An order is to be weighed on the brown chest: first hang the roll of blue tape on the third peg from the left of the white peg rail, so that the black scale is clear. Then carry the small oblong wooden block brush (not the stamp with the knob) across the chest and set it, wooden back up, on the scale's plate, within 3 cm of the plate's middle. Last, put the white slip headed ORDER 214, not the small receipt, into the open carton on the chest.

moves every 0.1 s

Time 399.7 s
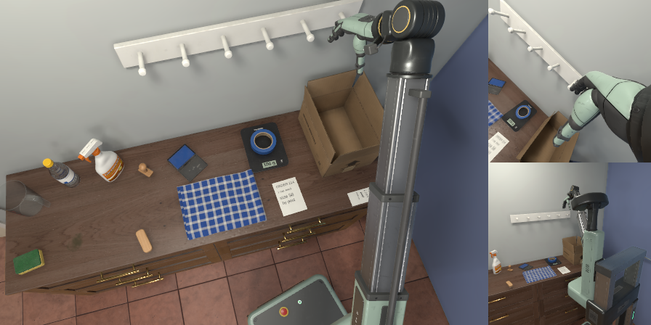C568 R566677396500600500452500588096t515488623i521606624m504606625r487607622e582642355

hold
R497505500500500499500t500503501i500497501m500496500r500496500
R493513500501500498500t500507501i500493501m500493500r500493500
R487527500502500497500t500510501i500490501m500490500r500490500
R481540500503500495500t500511500i500490500m500490500r500490500
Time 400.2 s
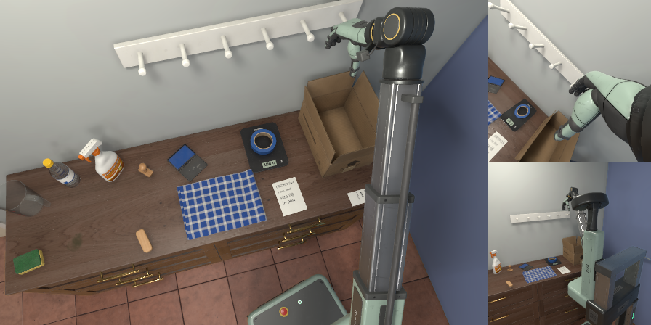C568 R563682396502600501452500588085t515497624i521596626m504597625r488597622e580646354

R476552499503500494500t500510500i500490500m500489500r500490500
R472558498504499493500t500510500i500490500m500489500r500490500
R471562498504499493500t500510500i500490500m500489500r500489500
R471562498505499493500t500511500i500490500m500490500r500489500
R471562499505500492500t500511500i500490500m500490500r500489500
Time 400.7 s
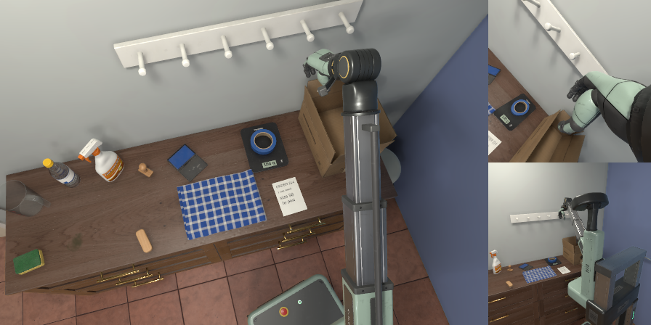C568 R552708396513599507452500588052t515513624i521580626m504580625r488580622e566669350

R470563499504500492500t500501500i500499500m500499500r500495500
R470563499504500492500t500509499i500494499m500497499r500495500
R471563498504499493500t500499500i500497500m500498500r500498500
R471562498505499493500t500503500i500495500m500495500r500497500
R471562498504499493500t500502500m500496500
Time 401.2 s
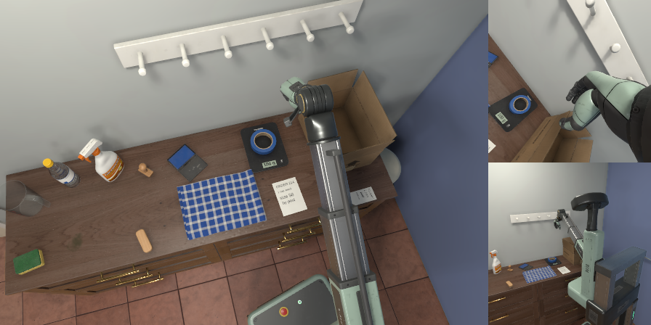C568 R539736395524596514451500587040t515518624i521573625m504574625r488574622e551694345

R471562499504500493500t501513498i500493499
R471563499504500493500t500501500i500499500m500499500
R472563499505499492500t500502500i500499500m500499500
R472563499505499492500t499496501i500503500
R475564500504499493500i500502500
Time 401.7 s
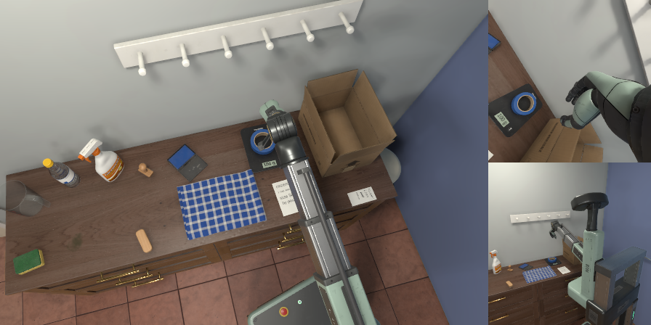C568 R527764395535591520451500587034t515523624i521571625m504572625r488573622e536720340

R477565501504500493500
R481566502504500493500t500499500
R484567503505499493500
R488568505504499493500
R492568506504499493500
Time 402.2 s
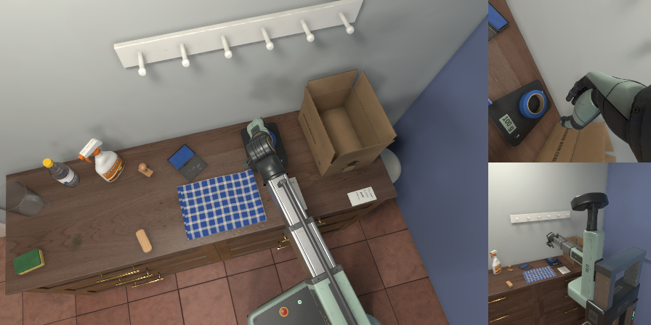C568 R520793397545585526450500587036t515521624i521572625m504572625r488573622e525747338

R498568508504500492500
R503567510504500493500
R509564512504499493500
R513558512504499494500
R515547511503499494500
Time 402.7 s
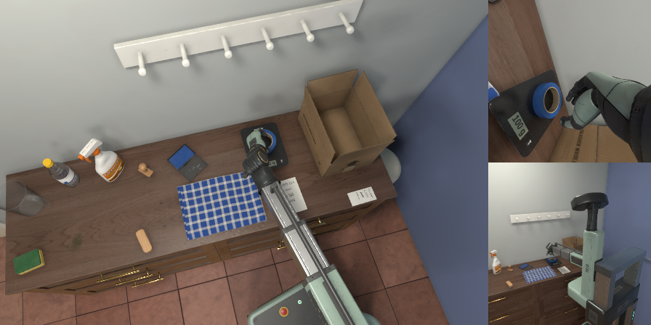C568 R523821401554578532450500586036t515521624i521572625m504572625r488573622e522774340

R514534509502500496500
R509520506501500497500
R504509503501500499500
R501503500
hold
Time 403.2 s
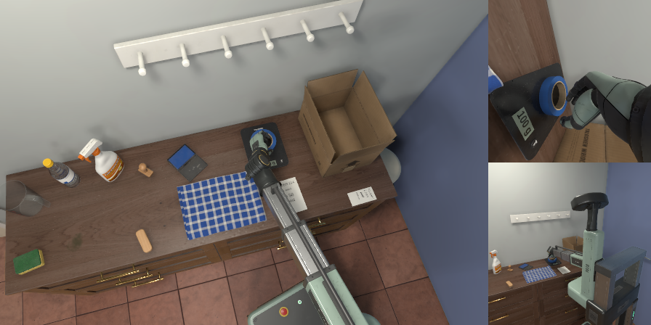C568 R526829403556576533449500586036t515521624i521572625m504572625r488573622e524783342

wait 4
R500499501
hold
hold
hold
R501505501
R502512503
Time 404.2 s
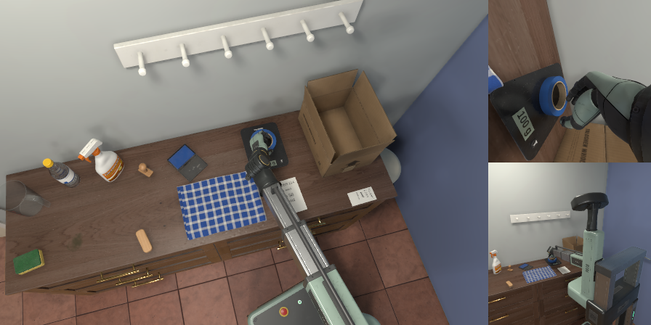C568 R526829403556576533449500586036t515521624i521572625m504572625r488573622e524784342

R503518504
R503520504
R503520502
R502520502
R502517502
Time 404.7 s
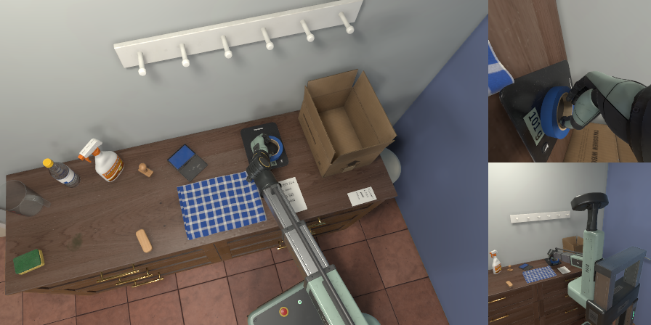C568 R527838405556576533449500586036t515521624i521572625m504572625r488573622e525791343

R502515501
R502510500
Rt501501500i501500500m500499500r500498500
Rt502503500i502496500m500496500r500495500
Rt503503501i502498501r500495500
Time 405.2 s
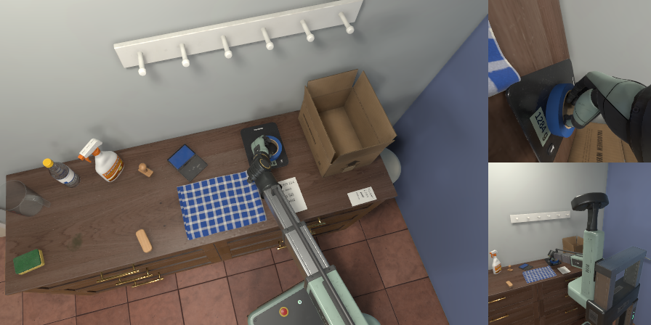C568 R527841405556576533449499586026t513527623i520567625m504570625r488570622e525794343

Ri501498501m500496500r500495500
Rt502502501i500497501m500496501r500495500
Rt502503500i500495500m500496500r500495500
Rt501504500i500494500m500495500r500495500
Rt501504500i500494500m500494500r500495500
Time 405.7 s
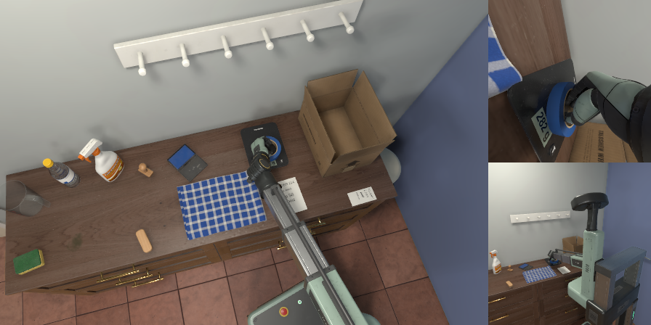C568 R527841405556576533449500586015t514532624i521561626m504563625r488562622e525794344

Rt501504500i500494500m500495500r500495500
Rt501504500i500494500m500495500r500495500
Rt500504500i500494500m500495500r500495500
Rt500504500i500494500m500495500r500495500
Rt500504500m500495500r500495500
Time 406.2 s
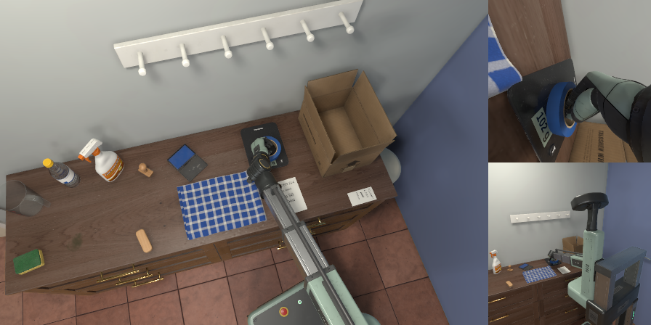C568 R527841405556576533449500586001t515538624i521552626m504555626r488554622e525794344

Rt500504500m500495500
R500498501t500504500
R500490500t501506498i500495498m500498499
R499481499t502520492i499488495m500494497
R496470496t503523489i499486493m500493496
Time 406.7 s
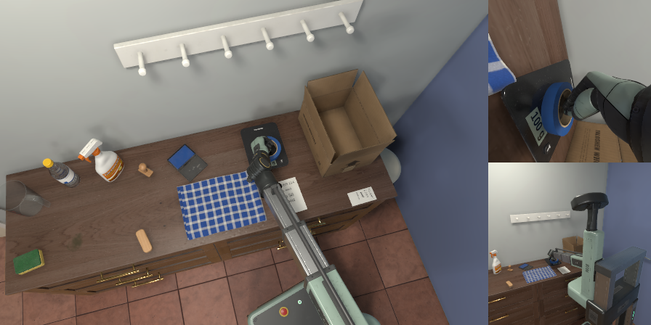C568 R527837405556576533449500586000t514543623i522550625m504549625r488551622e525792343

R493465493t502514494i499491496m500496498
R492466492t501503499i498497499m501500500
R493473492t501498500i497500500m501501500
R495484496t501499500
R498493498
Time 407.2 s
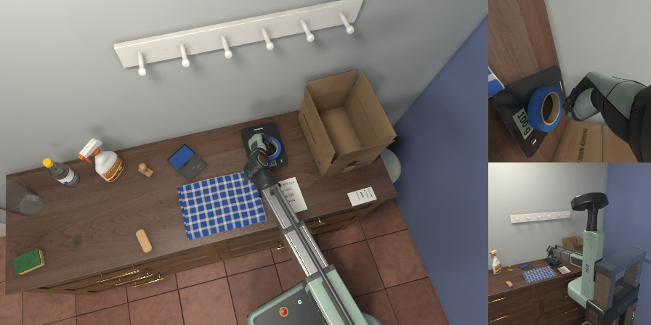C568 R524826402556576533449500586000t514542623i522551626m504550625r488551622e523781340

hold
hold
R504502496i500499499
R507504492t501495501i500504501m500505501r500505500
R510505488t500485501i501512501m499515502r499514501
R511506487t500479501i501518501m500518501r500519501
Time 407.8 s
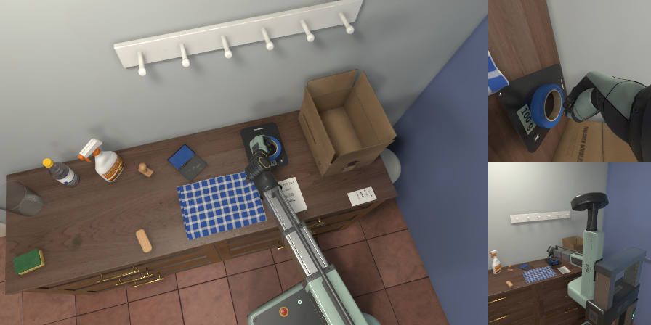C568 R526827399556576533449500586004t514537624i522555626m504556626r487557622e525782338

R511507488t500483500i500518500m500513499r500512499
R510509489i499511499m500509499r500509499
R508513493t501497500r500504499
R506518496
R505522499t501501501
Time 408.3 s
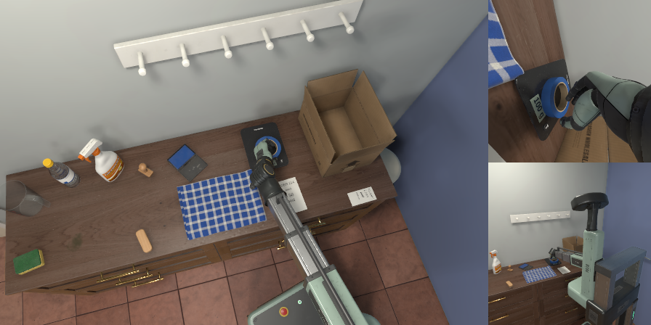C568 R530832395556576533449500586037t515520624i521572625m504572625r487572621e528786334

R504522501
R503521502
R502518502
R502512501
hold
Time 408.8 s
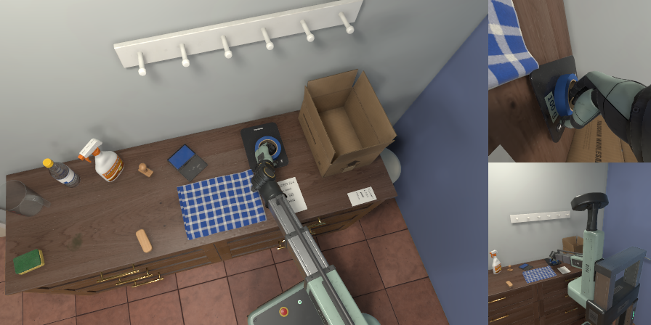C568 R531840396556576533449500586036t515522625i521573625m504572625r487573621e529793334

hold
R500500500t500503500i500498500m500499500r500499500
Rt500506500i500495500m500495500r500495500
Rt500506500
Rt500506500i500495500m500495500r500495500
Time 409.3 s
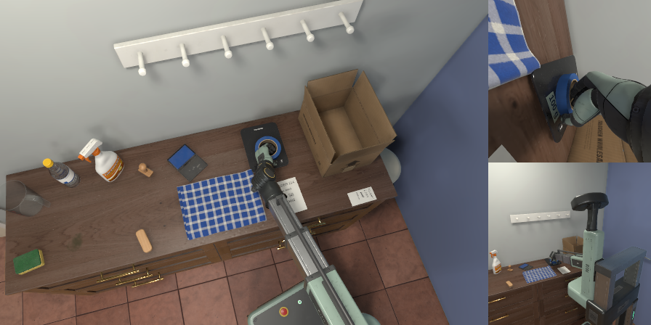C568 R532841395556576533449500586026t515527625i521568625m504568625r487568621e529794334

Rt500505500i500495500m500495500r500495500
Rt500505500i500495500m500495500r500495500
Rt500505500i500495500m500495500r500495500
Rt499505500i500495500m500495500r500495500
Ri500494500m500495500r500495500
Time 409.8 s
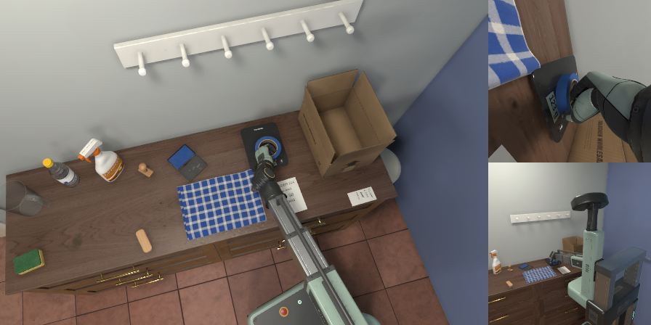C568 R532841395556576533449500586013t515533625i522561626m504561626r487560621e529794334

Rt500503499i499498500m500499500r500495500
Rt502517494i499492497m500497498
Rt504530487i499486494m501494497
R500498500t505537481i499480491m501490495
R500491500t504535483i499479491
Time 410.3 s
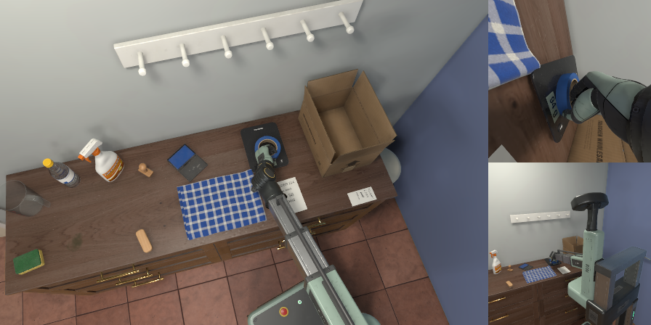C568 R532840395556576533449500586010t516536624i521561626m504561625r487556621e529794334

R499481500i499478490m500488495r500499500
R495470498
R492463496i497479491m500487494
R491465494
R492472495
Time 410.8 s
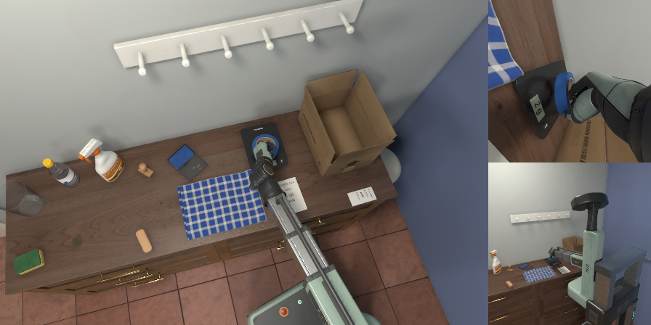C568 R529828394556576533449500586010t515536624i525560625m505563626r487555621e528784333

R494484497
R497492499t506534483m500485493
hold
hold
hold
R498492499503501502500
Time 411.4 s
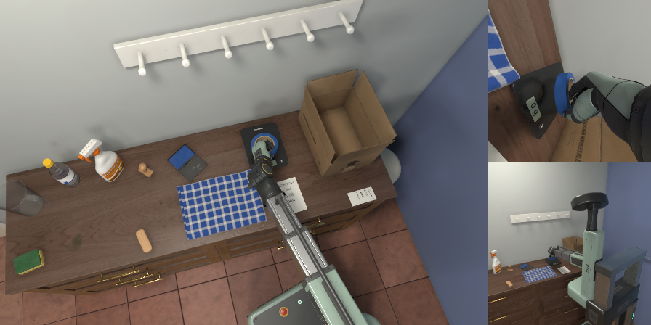C568 R528825393556576533449500586010t515536624i525560625m504562626r487555621e527780332

R495483498505503504500
R490469497509505507500
R486459496512506509500
R483450495515508511500t507534483i495479491
R482446493517508512500
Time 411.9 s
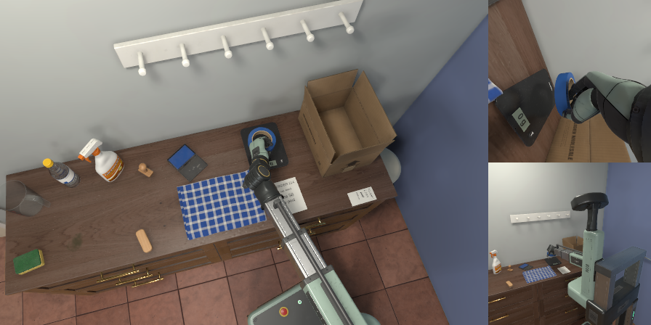C568 R523812392551577539456483588010t515536624i525560625m504562626r487555621e524773327

R481444494518509512500
R481444493518509512500
R481444494518509512500
R481444494518509512500
R481444494518509512500
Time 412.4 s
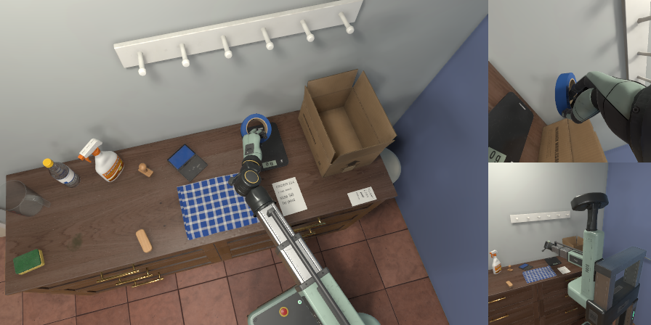C568 R515787390543573553475454585010t516536624i524560626m504562626r487555621e517761318

R480444494518509512500
R481444494518509512500
R480445494518509512500
R481445495517509512500
R480445495517509512500
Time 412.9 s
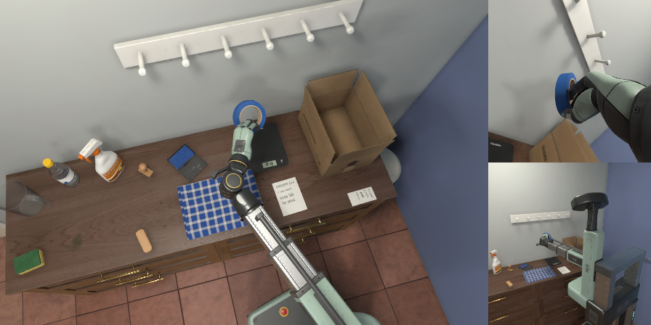C568 R506763387538565566497430571010t517536624i524560626m504561626r487555621e506750314

R480444497518509513500
R480445499518509513500
R481444502518509512500i496477490
R481445505518509512500
R481445509518509512500
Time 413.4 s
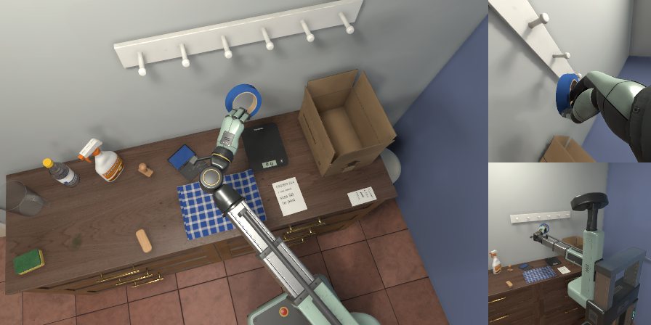C568 R497738387536554576520416550009t517536624i521561626m504559625r487555621e493738315

R482448513518509512500i499478490m501489494
R484452518516508511500
R486458521515507510500
R490469521512506508500t501534483i503478491m501493497
R494479517509504505500
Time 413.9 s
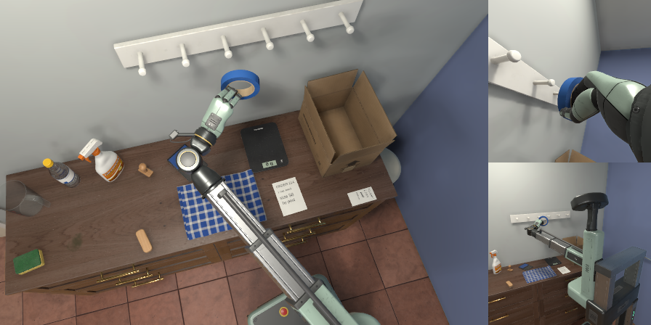C568 R490717395538541583540412525008t521536624i518561625m504556623r487555621e480727326

R498489511t498534483i502477491
R500495505502501501500
hold
Ri494478490m500487494
hold
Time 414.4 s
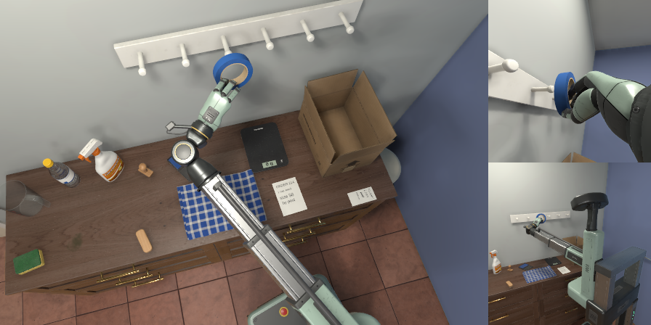C568 R489715397538538584542412521010t516535624i526559625m505562625r487555621e478726329

hold
hold
hold
hold
Rt506534483
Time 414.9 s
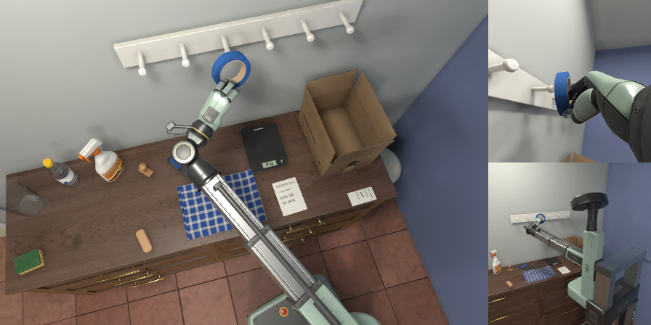C568 R489715397538538584542412521009t514536624i525559625m505562625r487555621e478726329

hold
hold
R499500504502502500500t509534484
R496501509504505500500
R492502516506509500500
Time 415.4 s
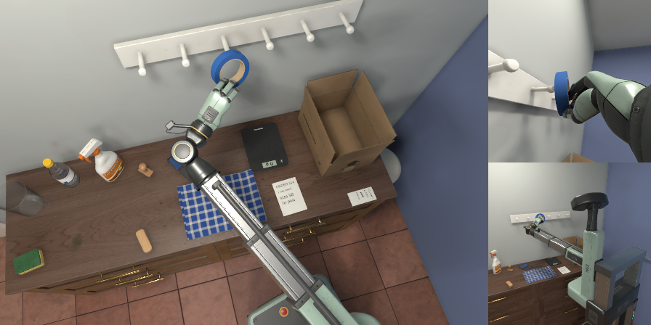C568 R489715398540537584543412518009t514536624i525559625m505561625r487555621e476727331

R489503521507512501500
R489504526507510501500t509534483i494478490
R490506531505507500500
R492506534
R493508535i494477489
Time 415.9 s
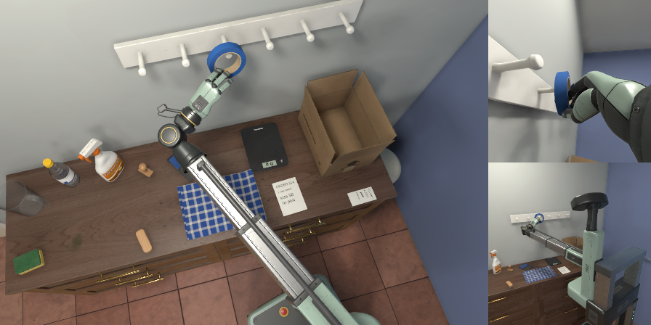C568 R485717409551530581545411505009t516536624i526559625m505561625r487555621e466731346

R494510532
R497512527
R500512519t505535482i500479491m500492496
R503513513t501527488i502484494m500495498
R502512509499500501500t500509497i501494498m500497499
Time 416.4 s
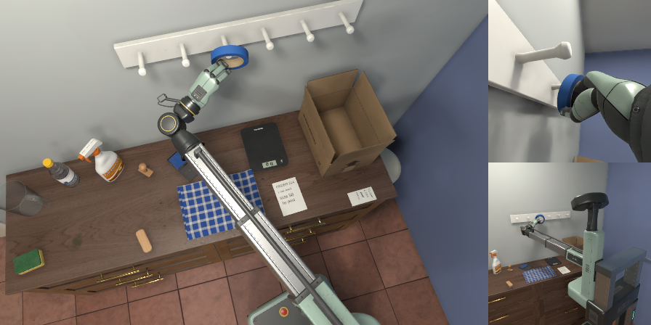C568 R483720419551529581544410504008t521538624i517563626m504559624r487555621e464735356

Rt499497501i501498500m501498500
Rr500501500
Rt499495501i500495499m501496498r500502500
Rt500496500r500502500
R499506504t500495500i499495498m500496497r500504500
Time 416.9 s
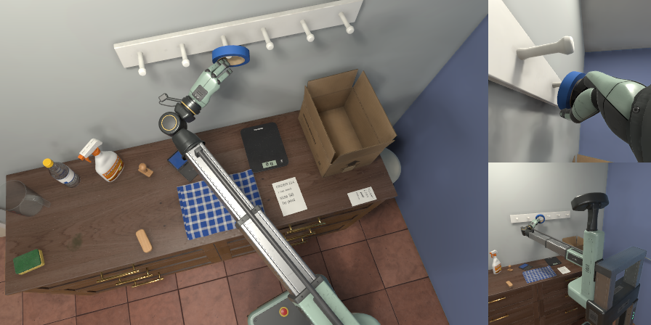C568 R484721420551529581545411504018t520534625i518570627m505565626r487557621e464736357

Rt498492500i500497498m500500498r500509500
Rt497490500i501500497m500505498r500509500
Rt496493500i503500498m500506499r500510500
Ri503498498m499506500
Rt498499500
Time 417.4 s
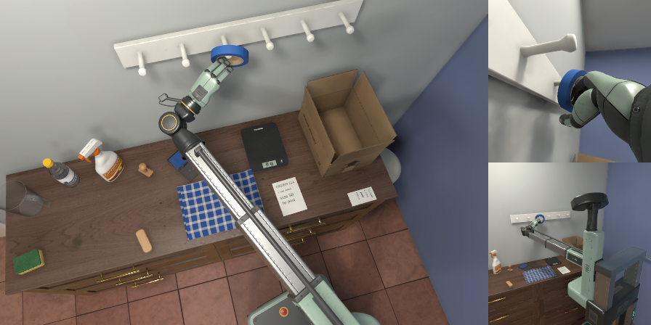C568 R483723421551530581545411505034t516524625i520573624m504572624r487570621e464737357

Ri501498500m500501501
Rm500498501
Rm500497501
hold
Ri500498501m500498500
Rm500497500
Rt499500500
R502499498
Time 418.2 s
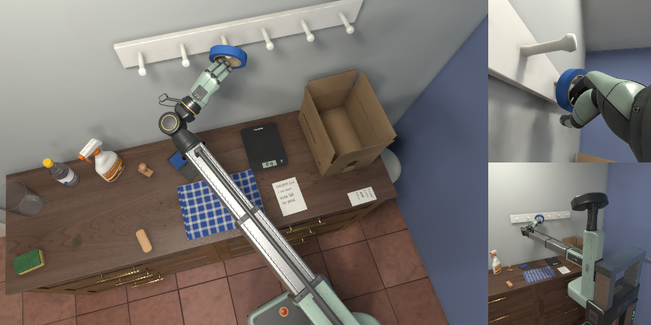C568 R483723421551530581545411505034t515523625i521572626m504572626r487571621e464736357

R502499495m500497499
R503498492
R503497490m500497499
R504496489i500501500
R504494487i500500499m500501500
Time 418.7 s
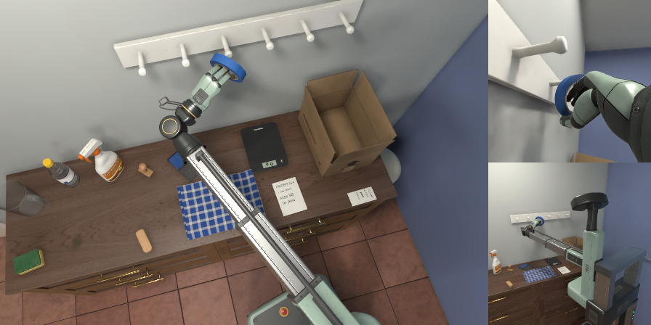C568 R484722417551530581545411505032t515523625i521571626m504568625r487571621e465736354

R506493485500500498500
R507490482501500496500i500499500
R511486480502500492500
R513479480503500489500
R516472488503500487500m500501500
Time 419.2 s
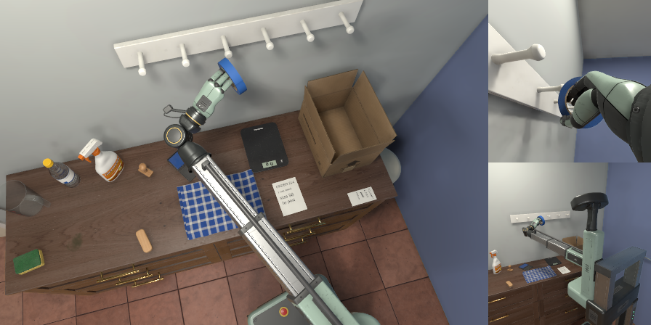C568 R488716409553523581536407503032t515523625i521570625m504570625r487570621e469735346

R516467496504500486500r500501500
R514469503503500487500
R511476504503500490500
R507485503
Rt500501499
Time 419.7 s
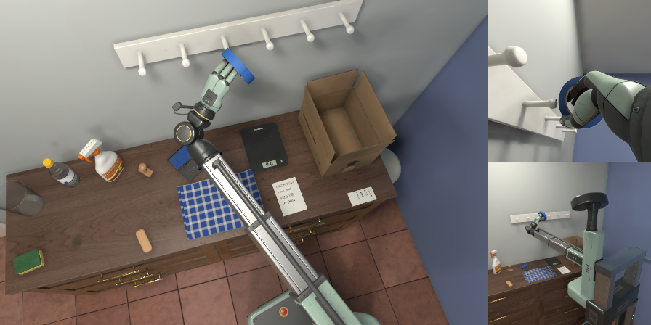C568 R493705409556512582522402499032t515522625i521570625m504570625r487571621e477731346

R502497501500500499500
Rt500502499i500501500r500499500
Rm501500501
hold
Rt500501500
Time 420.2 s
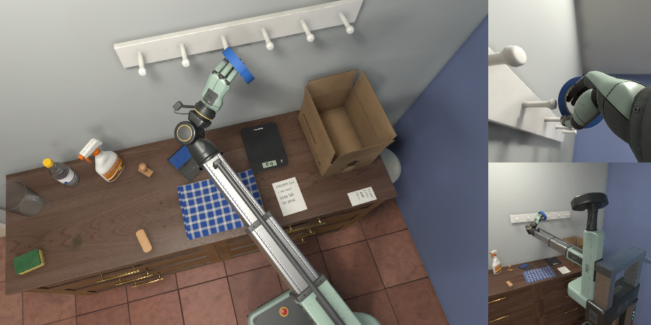C568 R493705409556511582521402499032t515523624i521570625m505570626r487570621e478731347

hold
Rm499500499
R501499498501500501500r500501500
R501499495502499503500t500500501i500501500m500501500r500502500
R501499492504498506500t500495501i500505500m500506500r500505500
R500499492506496508500t500491500i500509500m500511500r500508500
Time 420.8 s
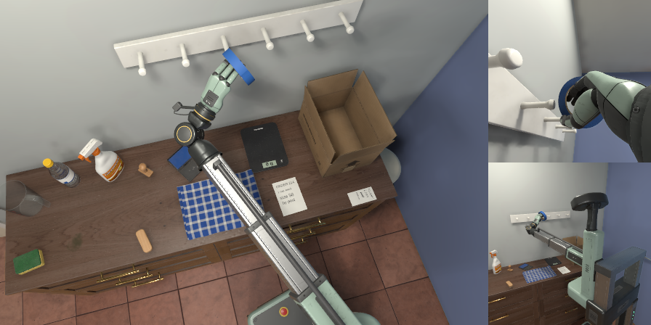C568 R493705408555511583524403497034t515522625i521572625m504572625r487572621e477731345

R499498492508495511500t500489500i500513500m500513500r500509500
R498498493510494514500t500493500i500511500m500507500r500510500
R498497492512494517500i500508499m500501500r500508500
R498497492513493518500r500502500
R498497493513493518500i500501500r500498500
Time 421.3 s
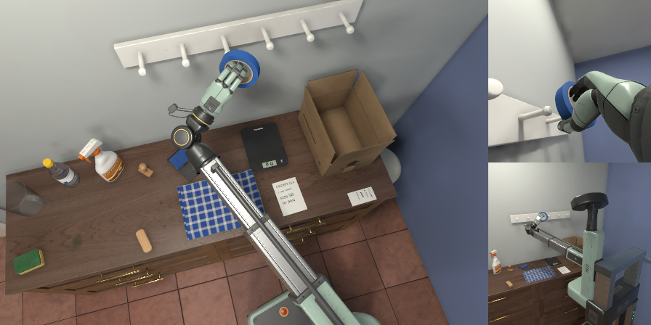C568 R492704405545509589545412486057t515512625i521586625m504582625r487585621e476730343

R498498493513493517500
R497498494513493517500i501499501
R497498494513493518500t500502500
R497498495512493518500t500507499i500496500m500498500
R497498494512493518500t500511499i500493500m500497500r500495500
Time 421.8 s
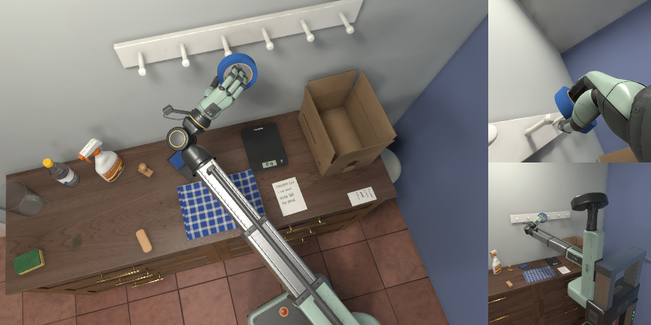C568 R490703402534501594568431476053t515514625i521584626m504581625r487582622e473729341

R497499495513493518500t500511499
R497499495513493518500t500494500i500501500m500502500r500501500
R497499495513493518500i500502500
R497498495512493517500m500502500r500503500
R497498496511493515500
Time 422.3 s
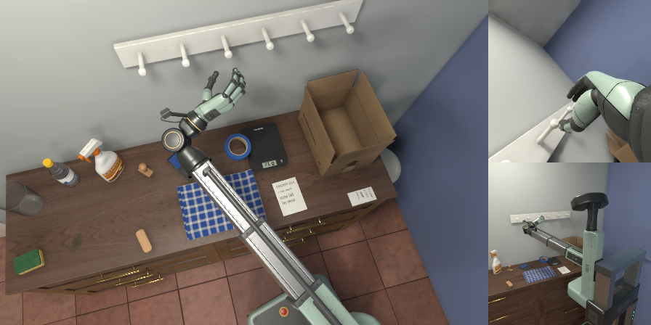C568 R488702399524490597587457474053t515513624i521581626m504581625r487582622e470727339

R498499498510495513500
R499499499508496510500
R499499500505497508500
R500499500503498505500
R500499500
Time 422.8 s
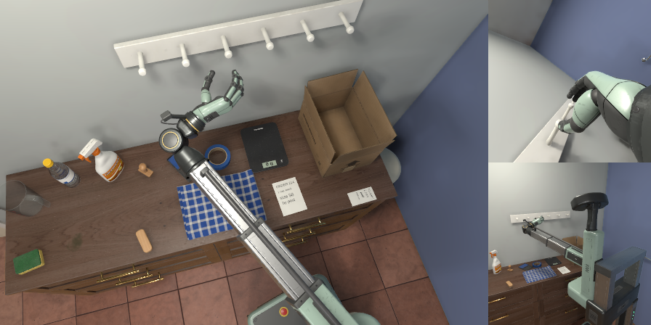C568 R487702399520483597594474476054t515512624i521581626m504581625r487582622e469726339

hold
hold
R500505499498499497500t500503500i500498500m500497500r500498500
R499511498496498494500t500506500i500495500m500495500r500495500
R497521495493496490500m500495500r500495500
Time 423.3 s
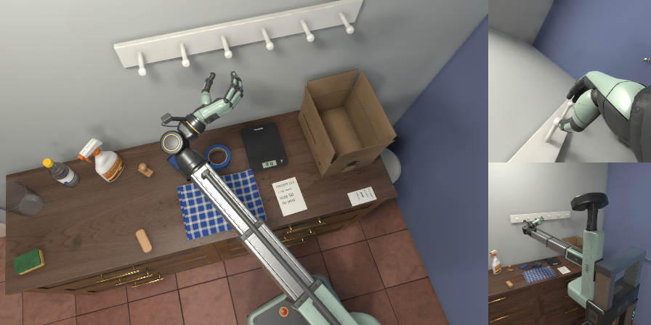C568 R487704398518484597593470478046t515516624i521578626m504578625r487578622e470727338

R496528494491494487500t500505500i500495500m500495500r500495500
R495534492489493484500i500495500m500495500r500495500
R495537492488493482500t500503500m500496500r500496500
R494538492487493481500t500499500i500499500m500499500r500497500
R494538492487493481500t500506499i500496499m500498499
